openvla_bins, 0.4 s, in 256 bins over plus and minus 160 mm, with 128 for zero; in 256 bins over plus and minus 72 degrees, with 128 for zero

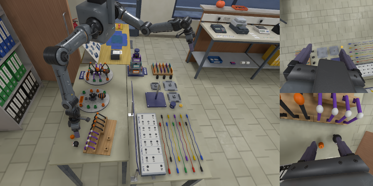R -451 284 1088, -9 80 60, 25 60 -76, 66. L 437 -395 1258, 42 66 62, -21 74 -64, 94. Base. Camera 1133, 8 -68 -73

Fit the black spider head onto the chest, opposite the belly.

119 163 112 126 125 128 179 128 128 128 128 128 128 255 128 128 128
